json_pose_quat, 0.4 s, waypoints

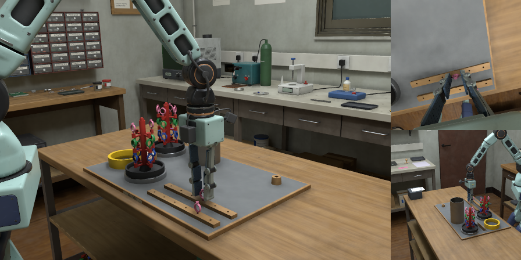R 470 38 52, 0 0 -100, 42 -91 0, 29. Base. Camera 215 -782 429, 27 93 -26, 96 -29 -3
{"arm": {"position": [0.470, 0.038, 0.052], "rotation": [0.000, 0.977, 0.215, 0.000], "gripper": 0.029}, "base": [0.000, 0.000, 0.000]}

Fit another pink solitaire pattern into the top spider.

{"arm": {"rotation": [0.001, 0.977, 0.215, 0.000], "gripper": 0.022}}
